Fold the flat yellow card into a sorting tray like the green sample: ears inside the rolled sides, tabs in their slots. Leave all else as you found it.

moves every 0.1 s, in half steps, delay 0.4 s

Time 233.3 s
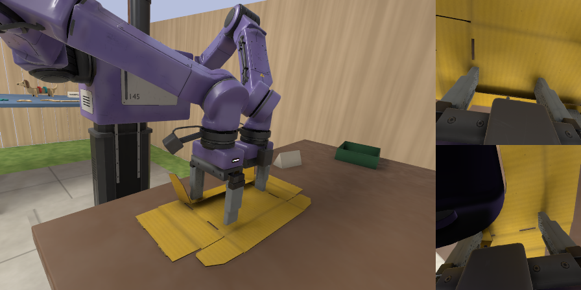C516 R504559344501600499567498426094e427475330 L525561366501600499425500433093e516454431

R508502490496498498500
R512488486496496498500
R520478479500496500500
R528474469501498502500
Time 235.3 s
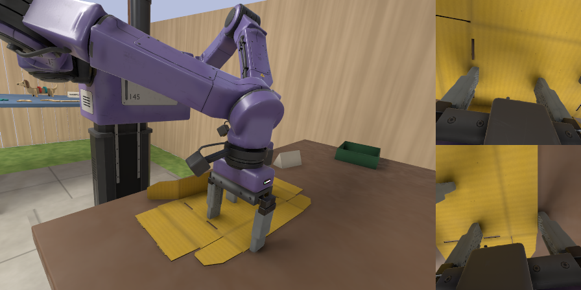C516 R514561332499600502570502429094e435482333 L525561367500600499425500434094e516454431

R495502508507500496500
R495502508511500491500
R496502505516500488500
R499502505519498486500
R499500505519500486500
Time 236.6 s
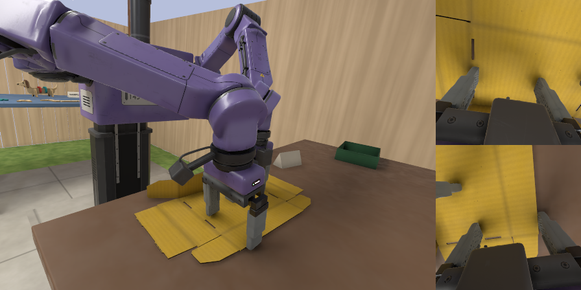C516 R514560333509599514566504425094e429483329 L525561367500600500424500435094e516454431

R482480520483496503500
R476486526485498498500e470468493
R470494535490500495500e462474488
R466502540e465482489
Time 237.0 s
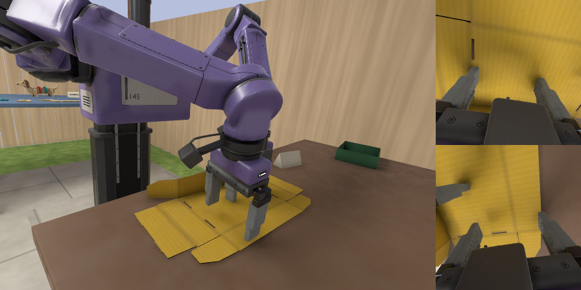C516 R512556335497599511566510426094e433479332 L525561367500600499424500435094e516454431

R466510540
R467520539
R474528530
R481534523
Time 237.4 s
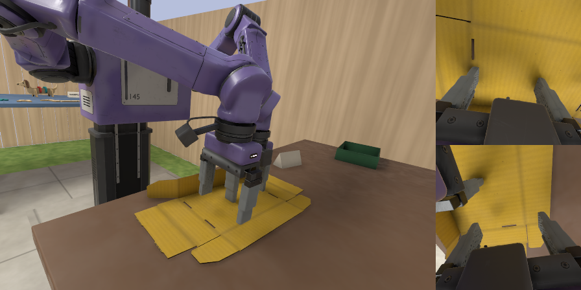C516 R507553340498600502567503426094e428474331 L525561367501600499424500435094e516454431

R489532513
R495530508
R498526501
R502522499
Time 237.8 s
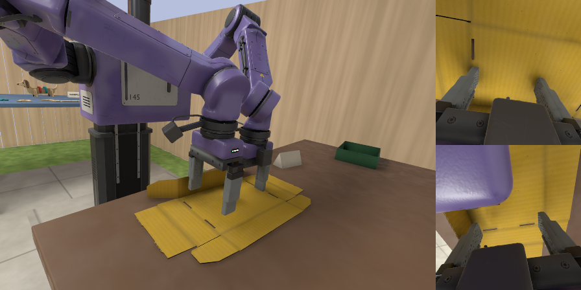C516 R502555346499600502567502426094e425473329 L525561367501600499424500435094e516454431

R502516496
hold
hold
hold
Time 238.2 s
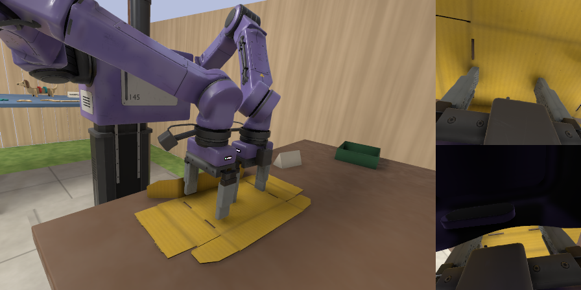C516 R500560348499600502567502426094e425474329 L525561367500600499424500435094e516454431

R504476495500498500500
R505450490501496502500e488482500
R519432474e492480502
R536436455
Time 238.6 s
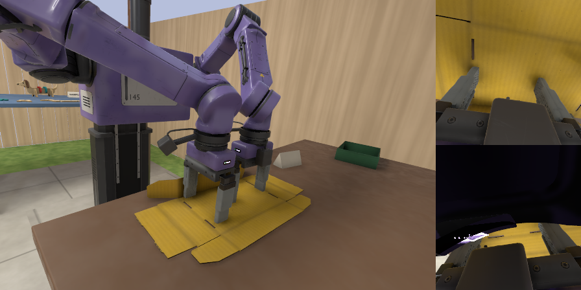C516 R500561348498600502567502426094e426475329 L525561367500600499424500435094e516454431

R557460432
R569488418
R567524422500500500500
R557550435e549552512
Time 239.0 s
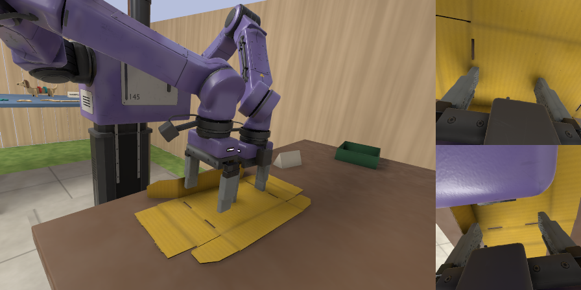C516 R502551345498600502568503427094e425472330 L525561367501600499424500435094e516454431

R537566457
R519568477
R506556491
R500538500
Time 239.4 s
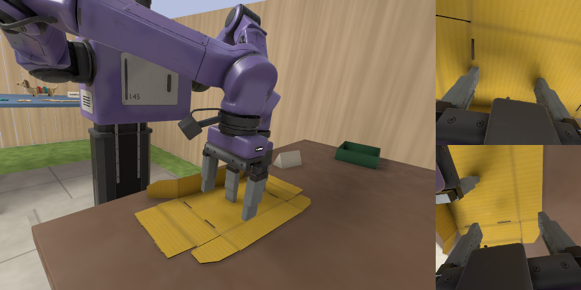C516 R512552334498600502568503427094e433476332 L525561367500600499424500435094e516454431

R495520508
R491508512
hold
hold
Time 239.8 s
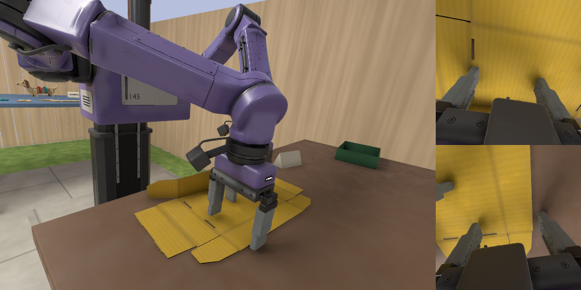C516 R514561331498600502568503427094e436482333 L525561367500600499424500435094e516454431

R498506504
hold
hold
R503506498
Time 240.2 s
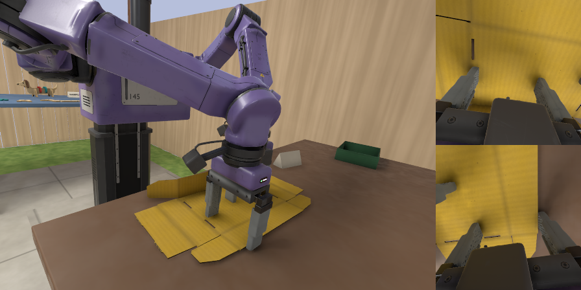C516 R513561333499600501568502427094e434481332 L525561367500600500424500435094e516454431

R506508494
hold
R506508494
R502506499
R499506503
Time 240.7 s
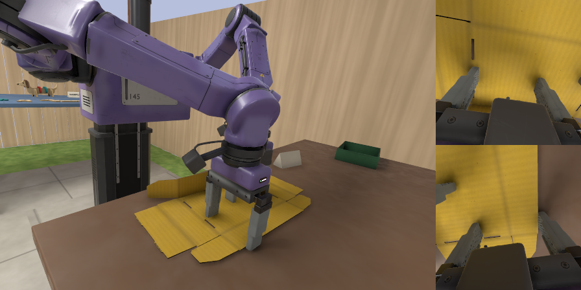C516 R513561333499600501568502427094e435481332 L525561367500600500424500436094e516454431

R498506504
hold
hold
hold
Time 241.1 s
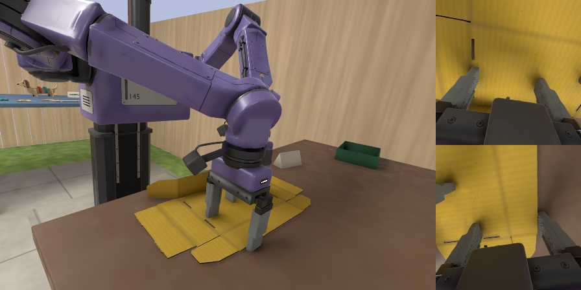C516 R513561332499600501568502427094e435481332 L525561367500600499424500436094e516454431

R496506505504498500500
R495504508509498495500
R494504509513498490500
R494504509516498488500
R495504508517498485500e460518477
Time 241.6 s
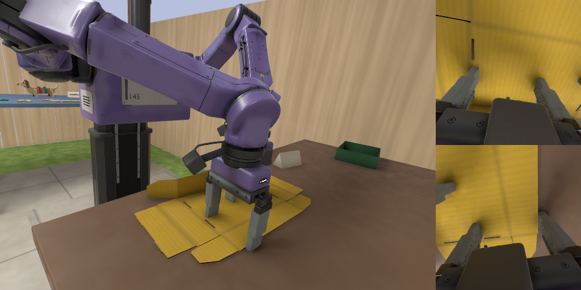C516 R513561333499600501568502427094e434481332 L525561367500600500424500436094e516454431

R497504507518500487500
R501504509515506491500
R502502511512512497500
R502496511508510509500
